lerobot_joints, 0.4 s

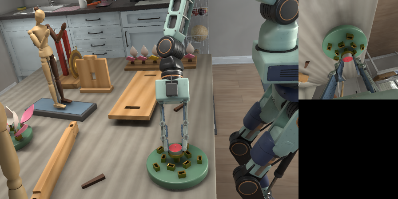R joints -20 45 24 108 61 19 63, 383 464 87, -5 62 -79, -100 -7 1, 36. Torso joints 375. Base. Camera 297 1102 564, 20 -87 -46, -98 -17 -10
{"j1.pos": -19.6, "j2.pos": 44.7, "j3.pos": 23.6, "j4.pos": 108.4, "j5.pos": 61.1, "j6.pos": 18.8, "j7.pos": 63.3, "grip.pos": 26, "t1.pos": 374.6, "forward.pos": 0.0, "left.pos": 0.0, "turn_left.pos": 0.0}

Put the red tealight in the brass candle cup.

{"j1.pos": -19.4, "j2.pos": 45.1, "j3.pos": 23.9, "j4.pos": 108.4, "j5.pos": 61.3, "j6.pos": 18.4, "j7.pos": 62.8, "grip.pos": 39, "t1.pos": 374.4, "forward.pos": 0.0, "left.pos": 0.0, "turn_left.pos": 0.0}
